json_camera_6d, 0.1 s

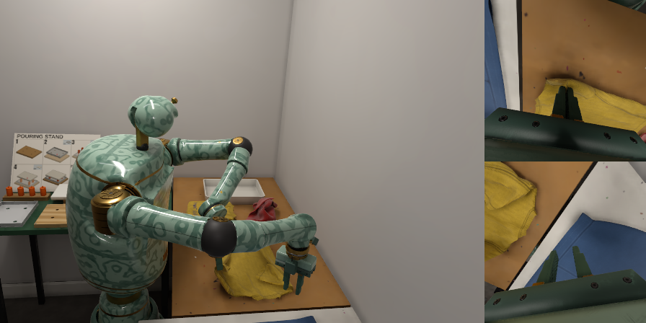R 152 383 1168, -6 94 34, 86 22 -46, 29. L -78 355 1310, 8 93 36, -19 -34 92, 2. Base. Camera 878, 7 -94 -34
{"right": {"position": [0.152, 0.383, 1.168], "rotation": [0.506, -0.267, 0.820, 0.860, 0.225, -0.458], "gripper": 0.029}, "left": {"position": [-0.078, 0.355, 1.310], "rotation": [-0.977, 0.147, -0.152, -0.193, -0.336, 0.922], "gripper": 0.002}, "base": [0.000, 0.000, 0.000]}

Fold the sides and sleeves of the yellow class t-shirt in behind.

{"right": {"position": [0.152, 0.383, 1.168], "rotation": [0.506, -0.267, 0.820, 0.860, 0.225, -0.458], "gripper": 0.029}, "left": {"position": [-0.091, 0.360, 1.311], "rotation": [-0.981, 0.153, -0.121, -0.167, -0.340, 0.925], "gripper": 0.000}, "base": [0.000, 0.000, 0.000]}
